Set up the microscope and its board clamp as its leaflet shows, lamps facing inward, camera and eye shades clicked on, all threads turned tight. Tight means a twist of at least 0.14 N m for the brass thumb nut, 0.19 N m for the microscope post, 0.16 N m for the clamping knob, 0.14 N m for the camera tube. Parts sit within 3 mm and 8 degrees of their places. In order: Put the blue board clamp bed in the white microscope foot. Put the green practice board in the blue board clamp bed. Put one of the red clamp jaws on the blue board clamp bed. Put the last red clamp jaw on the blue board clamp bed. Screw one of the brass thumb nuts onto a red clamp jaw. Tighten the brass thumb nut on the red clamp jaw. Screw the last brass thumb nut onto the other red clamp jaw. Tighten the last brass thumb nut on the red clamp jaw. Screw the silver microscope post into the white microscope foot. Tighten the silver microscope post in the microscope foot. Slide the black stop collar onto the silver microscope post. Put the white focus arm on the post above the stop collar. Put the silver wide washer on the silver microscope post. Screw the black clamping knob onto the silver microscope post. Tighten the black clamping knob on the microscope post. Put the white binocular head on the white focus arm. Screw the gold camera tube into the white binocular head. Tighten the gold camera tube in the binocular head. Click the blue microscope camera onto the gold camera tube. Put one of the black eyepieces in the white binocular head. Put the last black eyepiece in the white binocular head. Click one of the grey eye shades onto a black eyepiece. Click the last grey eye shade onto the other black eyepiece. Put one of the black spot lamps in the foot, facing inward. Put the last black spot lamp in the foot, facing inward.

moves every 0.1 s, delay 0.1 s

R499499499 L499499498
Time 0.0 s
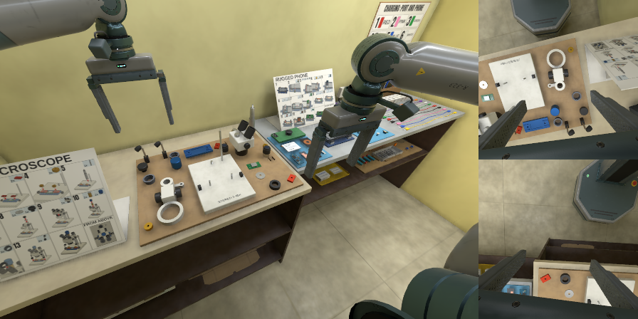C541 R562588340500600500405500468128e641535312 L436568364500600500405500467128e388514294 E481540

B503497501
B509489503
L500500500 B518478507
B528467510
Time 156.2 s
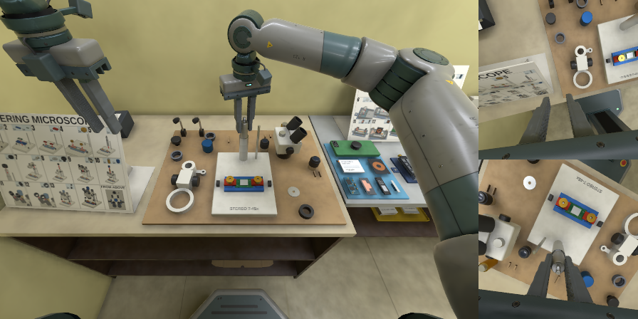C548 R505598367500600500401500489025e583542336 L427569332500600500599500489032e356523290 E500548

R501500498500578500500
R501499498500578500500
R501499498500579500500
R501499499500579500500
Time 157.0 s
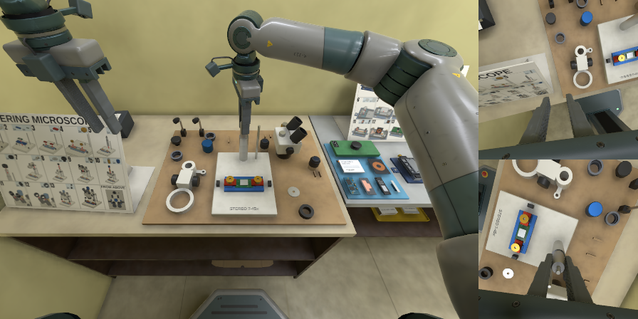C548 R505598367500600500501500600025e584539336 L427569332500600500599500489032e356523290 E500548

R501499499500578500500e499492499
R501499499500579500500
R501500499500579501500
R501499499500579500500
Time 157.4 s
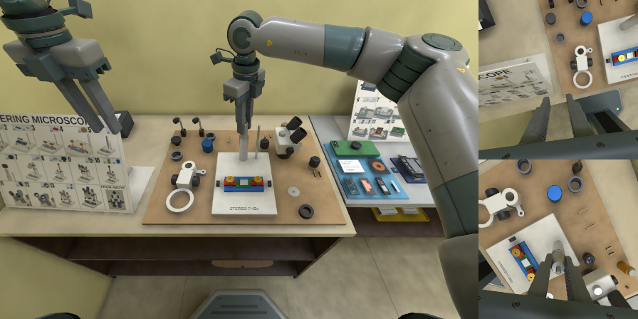C548 R505598367500600500575500566025e584537335 L427569332500600500599500489032e356523290 E500548

R501499499500578500500
R501499499500578500500
R501499499500578500500
R501499499500579500500
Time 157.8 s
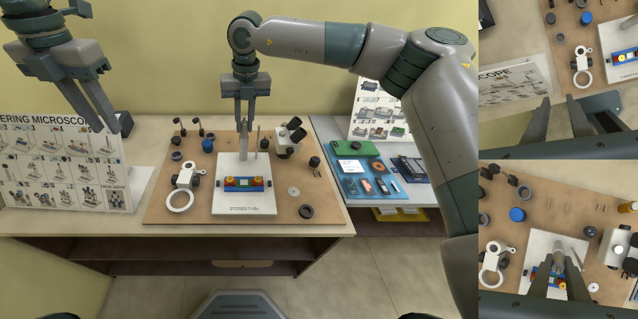C548 R505598367500600500599500488025e584534335 L427569332500600500599500489032e356523290 E500548

R501499499500579500500e499489498
R501499499500579500500
R501499499500579500500
R501499499500578500500
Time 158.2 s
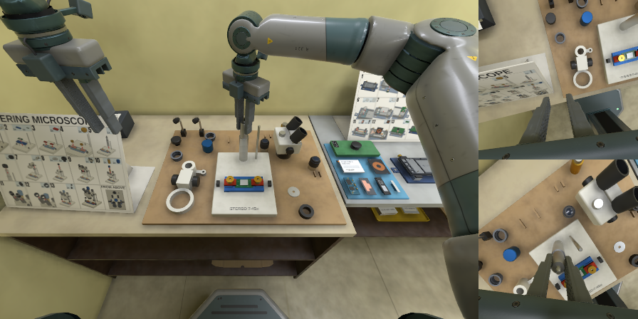C548 R505598367500600500556500417025e584531334 L427569332500600500599500489032e356523290 E500548

R501499499500574500500
R501499499500555500500
hold
R501499499500514500500
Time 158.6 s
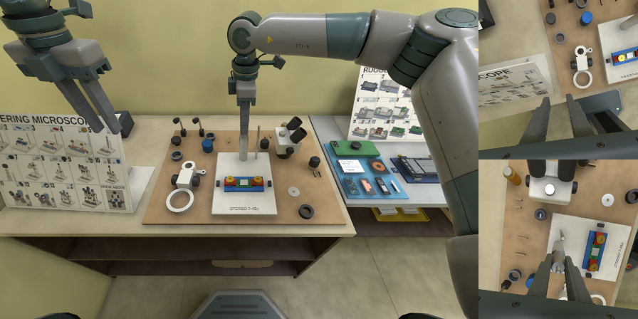C548 R505598367500600500494500400025e583528334 L427569332500600500599500489032e356523290 E500548

hold
hold
hold
R501499499500500500510
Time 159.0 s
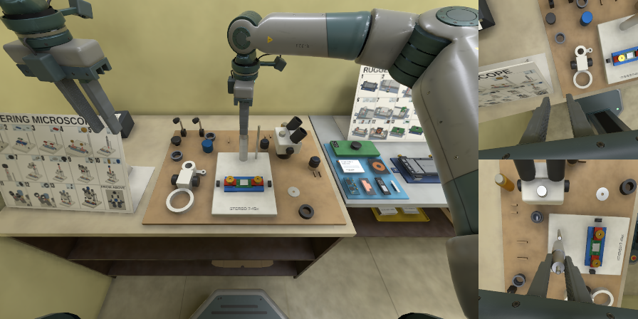C548 R505598367500600500490500401025e583528334 L427569332500600500599500489032e356523290 E500548

R501499499500496500507
R501499498500478500500
R501499498500457500500
R501499498500439500500
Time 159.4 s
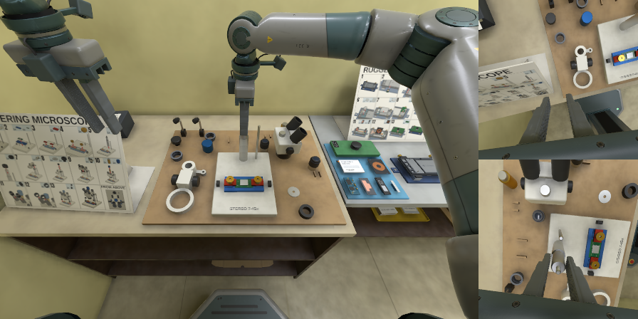C548 R505598367500600500507500400032e583529334 L427569332500600500599500489032e356523290 E500548

R501500499500431500500
R501500499500428500500
R501500499500428501500
R501499499501427501500
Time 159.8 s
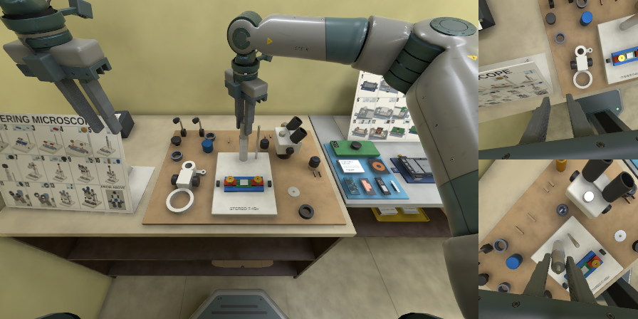C548 R505598367500600500573500432032e584532335 L427569332500600500599500489032e356523290 E500548

R501499499500427501500
R501499499501427500500
R501499499501427500500
R501499499501427500500e499505501
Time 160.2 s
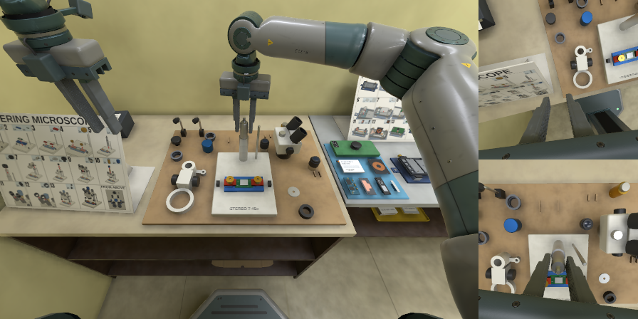C548 R505598367500600500600500504032e584535335 L427569332500600500599500489032e356523290 E500548

R501499499500427500500
R501499499500427500500
R501499499500427500500
R501500499500427500500
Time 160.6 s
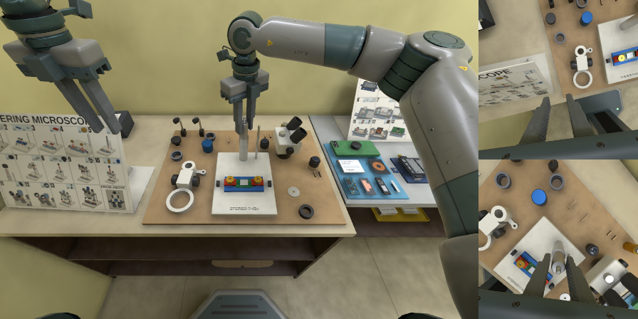C548 R505598367500600500560500580032e584537335 L427569332500600500599500489032e356523290 E500548

R501499499500427500500
R501499499500427500500
R501499499500427500500
R501500499500427500500
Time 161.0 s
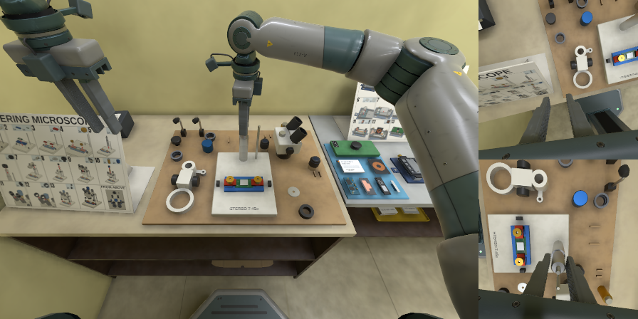C548 R505598367500600500496500600032e584539336 L427569332500600500599500489032e356523290 E500548

R501499499500430500500
R500499499500449501500
R501499499500470500500
hold
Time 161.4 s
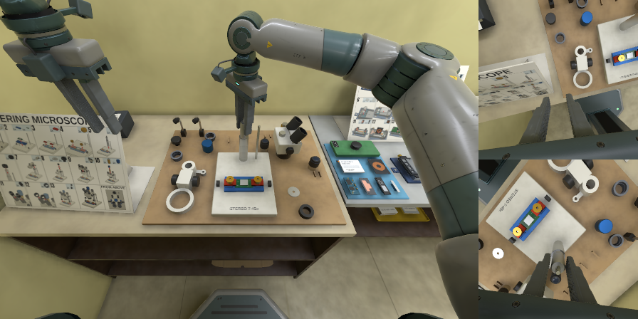C548 R505598367500600500439500579032e584541336 L427569332500600500599500489032e356523290 E500548

hold
hold
hold
R501499498500500501482
hold
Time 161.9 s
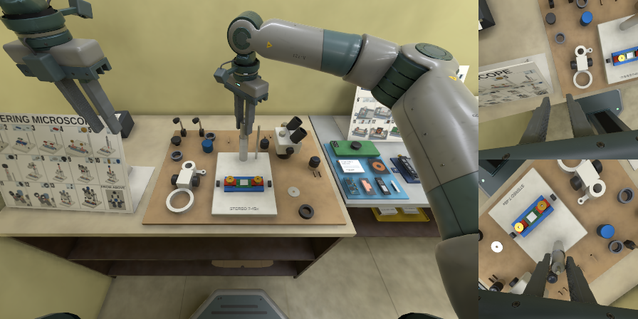C548 R505598367500600500436500577032e583541336 L427569332500600500599500489032e356523290 E500548

hold
hold
R501499499500504500500
R501499499500522500500
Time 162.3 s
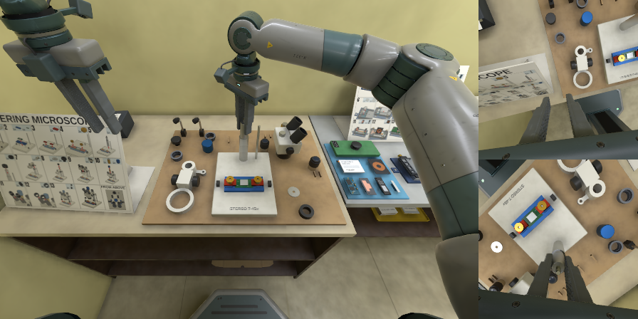C548 R505598367500600500436500577024e584541336 L427569332500600500599500489032e356523290 E500548

R501499499500543500500
R501499499500561500500
R501499499500569500500e500493499
R501499498500572500500
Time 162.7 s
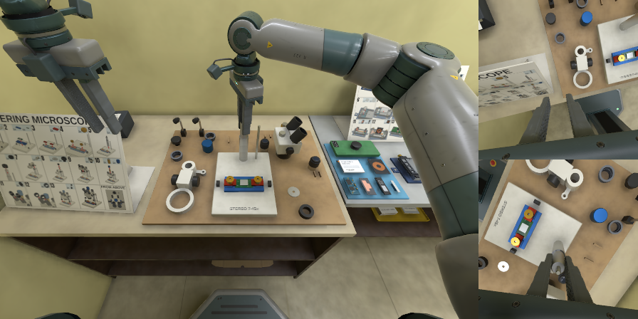C548 R505599367500600500484500599025e584540336 L427569332500600500599500489032e356523290 E500548

R501499498500573500500
R501499498500573500500
R501499498500573500500
R501499498500573500500
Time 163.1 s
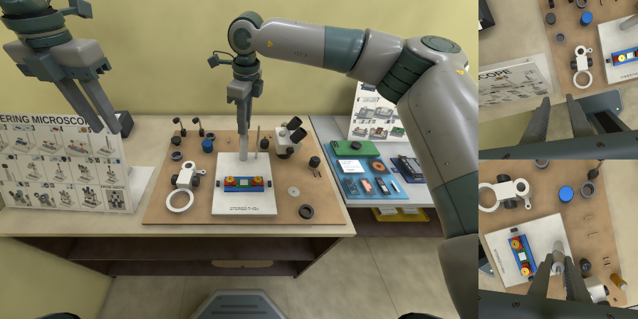C548 R505599367500600500559500581025e584538335 L427569332500600500599500489032e356523290 E500548

R501499498500573500500
R501499498500573500500
R501499498500573500500
R501499498500574500500e498491499
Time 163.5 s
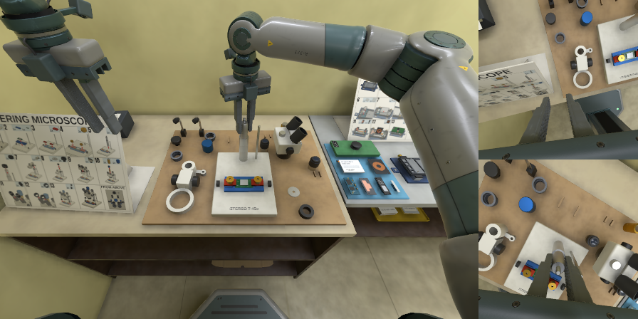C548 R505599367500600500599500516025e584536335 L427569331500600500599500489032e356523290 E500548

R501499498500574500500
R501499498500574500500
R501499498499571500500
R501499498500559500500
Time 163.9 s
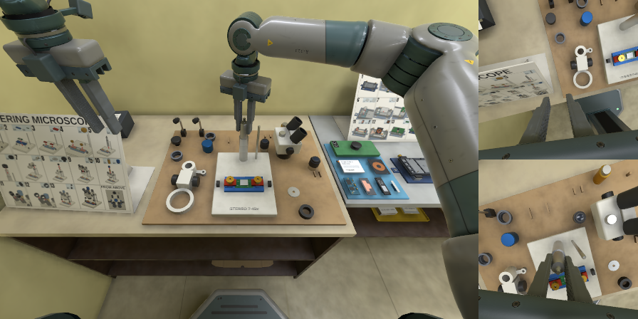C548 R505599367500600500575500434025e584533334 L427569331500600500599500489032e356523290 E500548

R501499498500546500500
R501499498500536501500
R501499498500531501500
R501499498500529501500
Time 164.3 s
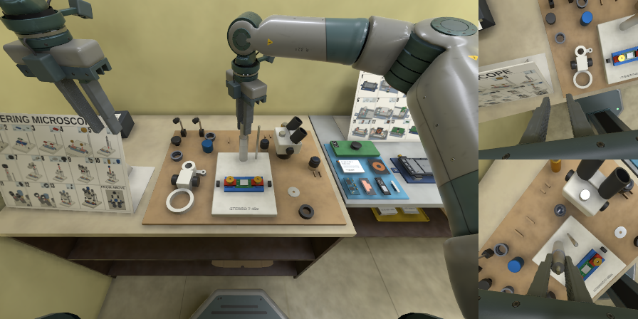C548 R505599367500600500543500410024e584531334 L427569331500600500599500489032e356523290 E500548

R501499498500527501500
R501499498500520501500
hold
hold
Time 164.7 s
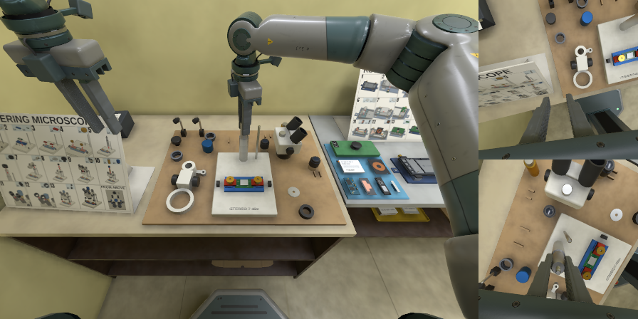C548 R505599367500600500525500403025e584530334 L427569331500600500599500489032e356523290 E500548

hold
hold
hold
R501499499500500500500
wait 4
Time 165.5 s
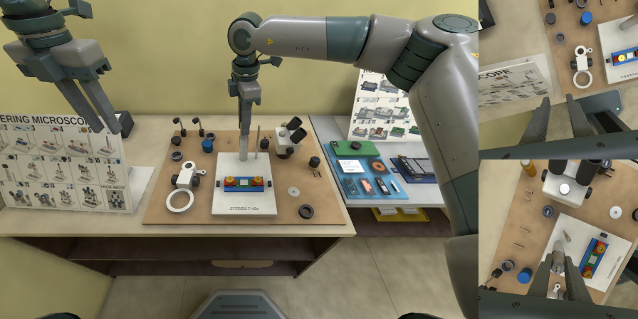C548 R505599367500600500524500403025e584531334 L427569332500600500599500489032e356523290 E500548

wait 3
R501499499500500500536
R501497499
R501486499
R501472498
R503455496
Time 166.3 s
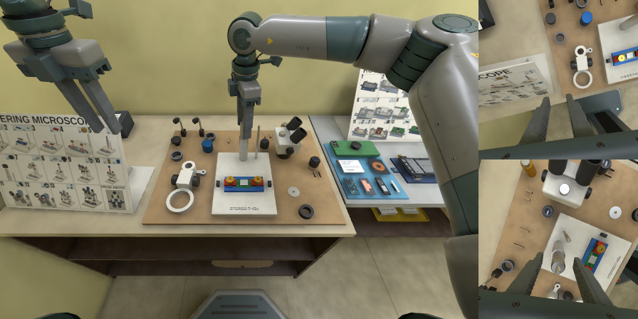C548 R505597367500600500524500403061e584529334 L427569332500600500599500489032e356523290 E500548

R508446491
R520453478
R534467464
R545484452
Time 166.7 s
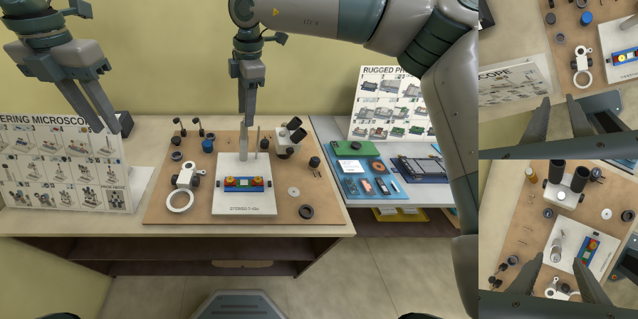C548 R510582363500600500524500403061e589521330 L427569332500600500599500489032e356523290 E500548

R550493447
R551501444
R550507444499499500500
R549517446
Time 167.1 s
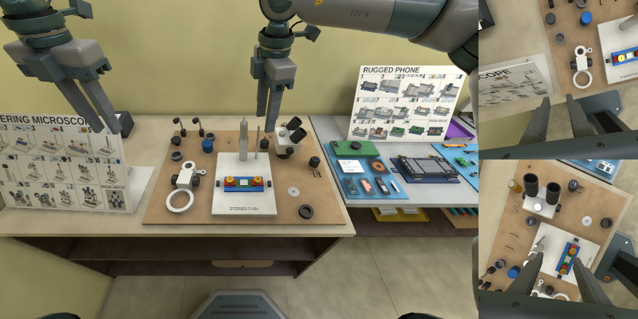C548 R522580348499600501524501403061e606520323 L427569332500600500599500489032e356523290 E500548

R547527449
R542539454
R538548458
R534555462e536531483
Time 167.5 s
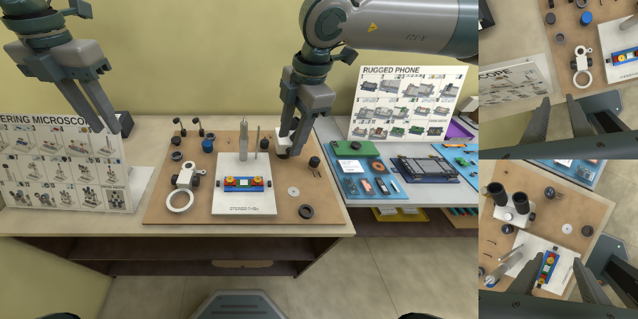C548 R538591332499600501525501403061e621526316 L427569332500600500599500489032e356523291 E500548

R531559465
R529560467
R528560468
R525558471
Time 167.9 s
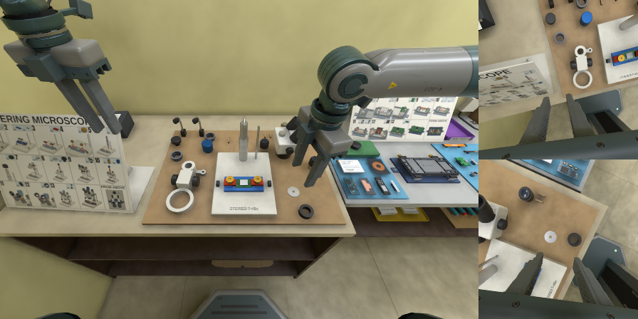C548 R546607323500600500525500403061e631537311 L427569332500600500599500489032e356523291 E500548

R521554475500499500500
R515546482e512529491
R509538489
R504524494
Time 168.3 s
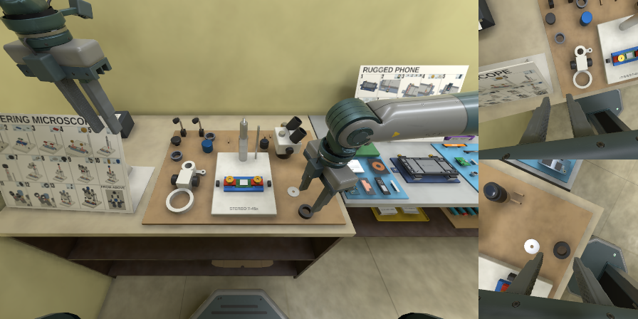C548 R552625316500600500525500403061e636547308 L427569332500600500599500489032e355523291 E500548

R501513497
hold
hold
hold
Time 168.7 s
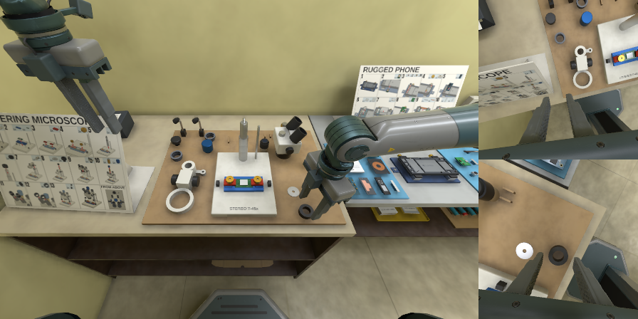C548 R553629315500600500525500403061e637549308 L427569332500600500599500489032e356523291 E500548

hold
R501509499
R501518499
R501525499
R501523500
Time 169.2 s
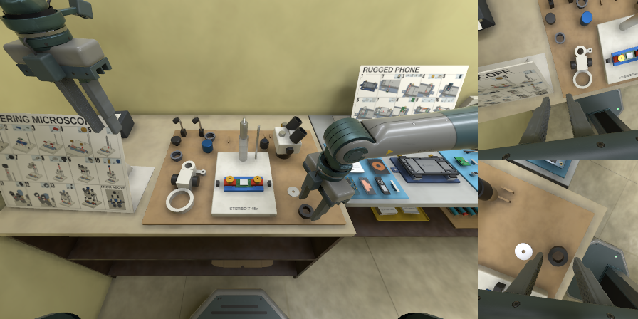C548 R553632315500600500525500403061e637552308 L427569332500600500599500489032e356523291 E500548

R500516500
hold
hold
hold
